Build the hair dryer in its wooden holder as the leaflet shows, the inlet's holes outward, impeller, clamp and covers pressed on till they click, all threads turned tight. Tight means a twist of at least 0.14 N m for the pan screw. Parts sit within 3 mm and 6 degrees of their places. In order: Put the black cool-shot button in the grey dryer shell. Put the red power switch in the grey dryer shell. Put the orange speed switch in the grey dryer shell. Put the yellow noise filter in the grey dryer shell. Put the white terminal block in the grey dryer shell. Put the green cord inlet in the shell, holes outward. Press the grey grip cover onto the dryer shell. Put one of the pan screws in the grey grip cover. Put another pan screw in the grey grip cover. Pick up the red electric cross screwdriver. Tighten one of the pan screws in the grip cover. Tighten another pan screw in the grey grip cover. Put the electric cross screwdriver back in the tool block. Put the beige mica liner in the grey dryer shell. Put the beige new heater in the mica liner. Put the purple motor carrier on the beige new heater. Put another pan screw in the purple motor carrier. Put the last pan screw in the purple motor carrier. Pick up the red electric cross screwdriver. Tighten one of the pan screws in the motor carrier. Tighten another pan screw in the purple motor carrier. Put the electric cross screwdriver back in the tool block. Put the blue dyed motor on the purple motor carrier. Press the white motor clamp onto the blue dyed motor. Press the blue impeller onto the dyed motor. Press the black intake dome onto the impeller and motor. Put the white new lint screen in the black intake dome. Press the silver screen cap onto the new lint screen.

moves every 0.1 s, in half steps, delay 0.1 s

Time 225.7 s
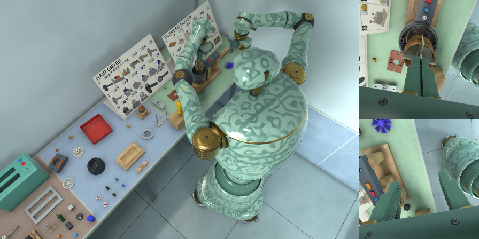C559 R569749497500600500574500432058e641702499 L521753493500600500575500433001e498712426

L498542499501500498500
L498542499
L501534498
L501524498
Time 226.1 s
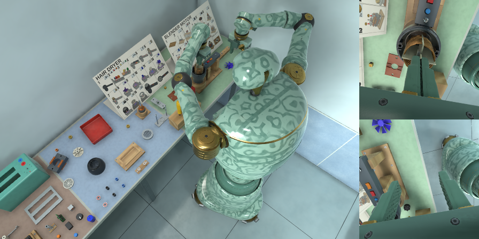C559 R569749497500600500574500432058e641702499 L521761493500600500575500433001e497717425

L501518498
L498514499
L500508500
hold
